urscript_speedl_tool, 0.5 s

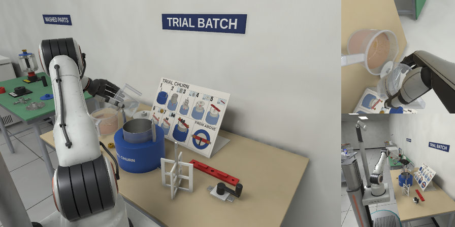R -289 484 1128, 82 56 11, -29 25 92, 105, tips 22 1 179, 30 125 178, 6 129 179, -18 122 173, -39 124 155. Base. Camera 641, -1 44 90, 100 3 0

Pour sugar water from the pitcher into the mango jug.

speedl(in_tool([0.007, 0.001, 0.003, 0.07, -0.17, 0.00]), a=5)
rq_move(87)
set_thumb([0.000, 0.000, 0.000])
set_index([0.000, 0.000, 0.000])
set_middle([0.000, 0.000, 0.000])
set_ring([0.000, 0.000, 0.000])
set_little([0.000, 0.000, 0.000])
set_base([0.000, 0.000, 0.000])
